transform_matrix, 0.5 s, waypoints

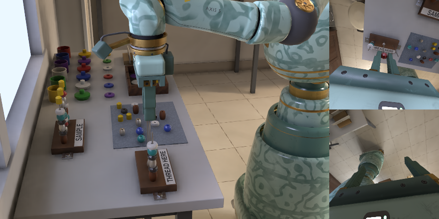R 334 -307 276, 0 0 -100, 0 -100 0, 110. L 515 570 143, 0 0 -100, 12 -99 0, 18. Camera 501 1329 520, -2 -90 -44, -100 2 -1
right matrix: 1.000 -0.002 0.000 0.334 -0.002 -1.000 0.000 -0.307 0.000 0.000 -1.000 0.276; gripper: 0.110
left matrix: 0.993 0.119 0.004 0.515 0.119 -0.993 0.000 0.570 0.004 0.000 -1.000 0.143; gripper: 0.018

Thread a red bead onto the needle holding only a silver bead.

left matrix: 0.993 0.119 0.006 0.516 0.119 -0.993 0.000 0.570 0.006 0.001 -1.000 0.133; gripper: 0.000
